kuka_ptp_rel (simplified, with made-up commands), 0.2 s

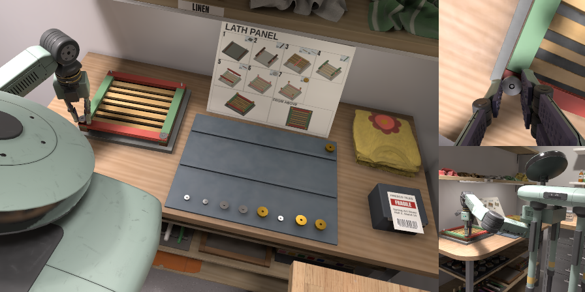R joints -94 106 69 112 67 103 -52, 566 238 880, 0 0 -100, 48 -87 0, 22. Torso joints 504. Base. Camera -45 -306 1682, 62 12 -77, 28 -96 8

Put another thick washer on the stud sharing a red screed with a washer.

PTP_REL {A1 -0.13, A2 -0.40, A3 0.50, A4 0.48, A5 0.48, A6 -0.43, A7 -0.06}
GRIP(13.6)
